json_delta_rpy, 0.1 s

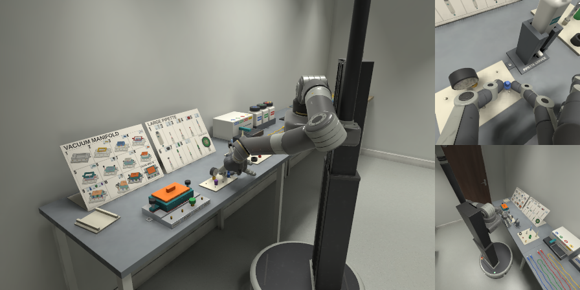R 423 -1 835, 35 -57 -74, -85 -52 0, 13, tips 0 -20 177, 30 125 157, 0 17 179, -30 125 157. Base. Camera 171 1300 1467, 22 -91 -34, -97 -23 -1

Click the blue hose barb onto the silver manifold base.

{"arm": {"grip": 0.00, "thumb": {"thumb_x": 0.0, "thumb_y": 13.7, "thumb_z": -6.7}, "index": {"index_x": 0.0, "index_y": -5.0, "index_z": 4.0}, "middle": {"middle_x": 0.0, "middle_y": -20.2, "middle_z": -11.5}, "ring": {"ring_x": 0.0, "ring_y": -3.0, "ring_z": 3.0}}}
